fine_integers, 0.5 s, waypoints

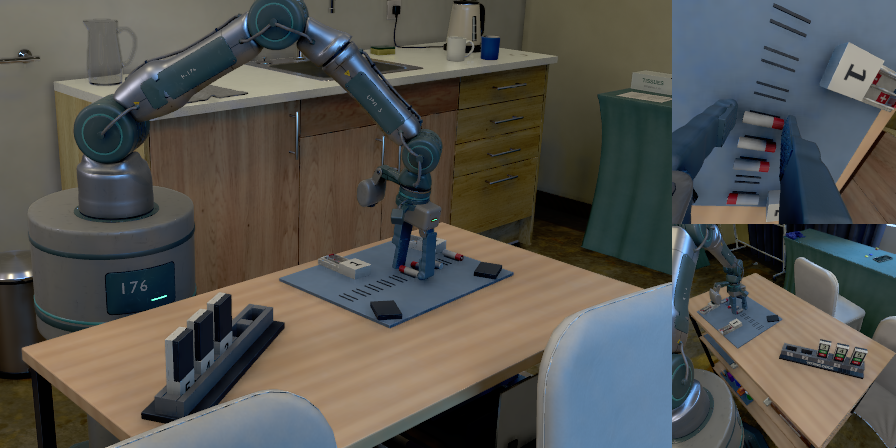R 382 485 28, -15 -3 -99, -96 -22 16, 56. Base. Camera 1773 -577 697, -80 51 -32, 53 84 2
38238,48479,2765,23563,-18808,-1498,5643,0,0,0

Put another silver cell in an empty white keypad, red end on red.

38246,48490,2784,23543,-18851,-1445,4543,21,-16,1
